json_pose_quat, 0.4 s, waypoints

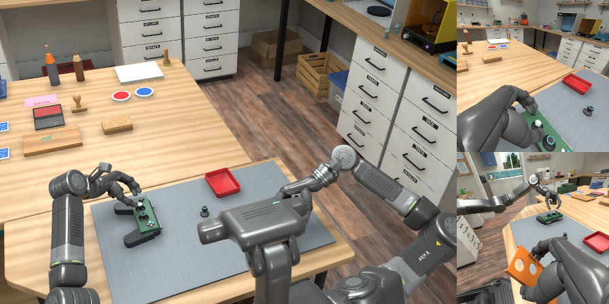R 354 -270 1000, -47 47 -74, 71 70 0, 53, tips 15 13 124, 24 81 125, 7 81 125, -10 43 55, -22 42 51. L 673 44 953, -28 -58 -77, -90 43 0, 36, tips 15 -22 125, 24 -73 126, 7 -72 126, -10 -40 66, -21 -39 60. Base. Camera -254 264 1841, 69 -39 -61, -47 -88 3
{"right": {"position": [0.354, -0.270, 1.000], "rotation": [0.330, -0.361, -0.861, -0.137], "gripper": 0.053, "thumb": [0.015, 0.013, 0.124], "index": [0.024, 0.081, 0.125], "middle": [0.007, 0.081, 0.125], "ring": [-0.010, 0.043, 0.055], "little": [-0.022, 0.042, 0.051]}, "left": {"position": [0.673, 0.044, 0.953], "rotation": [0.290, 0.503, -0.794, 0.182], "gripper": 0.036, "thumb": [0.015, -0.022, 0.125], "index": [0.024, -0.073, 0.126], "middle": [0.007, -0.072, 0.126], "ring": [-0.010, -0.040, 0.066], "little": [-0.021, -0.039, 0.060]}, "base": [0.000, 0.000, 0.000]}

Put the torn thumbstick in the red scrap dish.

{"right": {"position": [0.354, -0.270, 1.001], "rotation": [0.330, -0.359, -0.862, -0.137], "gripper": 0.038, "thumb": [0.016, 0.027, 0.123], "index": [0.023, 0.075, 0.125], "middle": [0.007, 0.073, 0.124], "little": [-0.021, 0.042, 0.051]}, "left": {"position": [0.669, 0.036, 0.949], "rotation": [0.289, 0.506, -0.792, 0.184], "gripper": 0.026, "thumb": [0.015, -0.025, 0.125], "index": [0.024, -0.069, 0.126], "middle": [0.006, -0.069, 0.125], "ring": [-0.010, -0.041, 0.066]}}
